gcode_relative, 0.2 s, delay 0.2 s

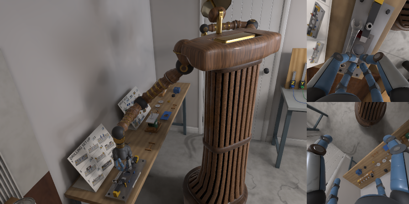R 498 -229 532, 0 -1 -100, 71 71 -1, 195, tips 0 -110 179, 109 0 179, 0 109 179, -109 0 179. L -38 811 128, 0 1 -100, 35 -94 0, 23, tips 0 21 179, 21 0 179, 0 -21 179, -22 0 179. Base. Camera -1193 1048 1195, 82 -35 -46, -43 -90 -8

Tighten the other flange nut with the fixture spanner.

T2 G91 G1 X6.9 Y-7.4 Z-0.1 A0.2 B0.1 C16.7 S22.6
